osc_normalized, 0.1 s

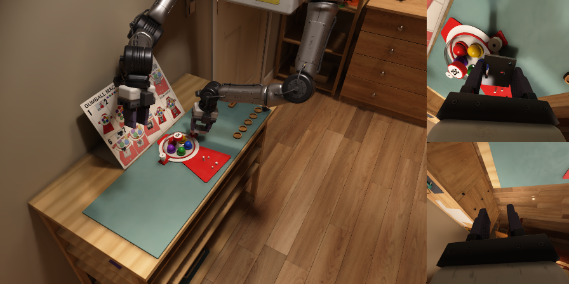R 666 -69 380, 39 10 -91, -92 11 -38, 35. L 312 -84 89, 16 -23 -96, -61 74 -28, 54. Base. Camera 1185 494 999, -62 -37 -69, -51 86 0

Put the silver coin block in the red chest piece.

[0.000, 0.000, 0.000, 0.000, 0.000, 0.000, 0.26, 0.092, 0.062, -0.001, 0.064, 0.036, -0.181, -0.04, 0.000, 0.000, 0.000]
